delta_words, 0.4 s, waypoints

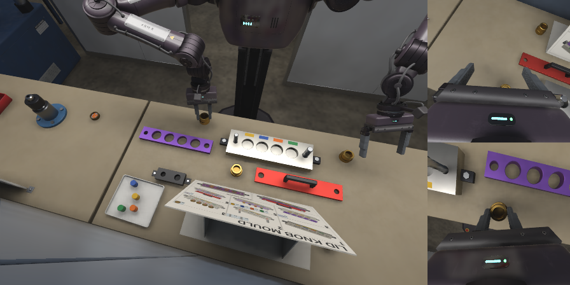R -69 702 494, 1 96 -28, -100 0 -5, 37. L 507 630 289, 5 74 -67, -100 0 -7, 110. Base. Camera 767, -4 88 47, 100 4 0

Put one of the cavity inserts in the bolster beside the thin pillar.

R right 33 up 74 near 23 tipnear 3 ccw 10 tipright 1 close 10 L right 1 tipaway 0 B500499500
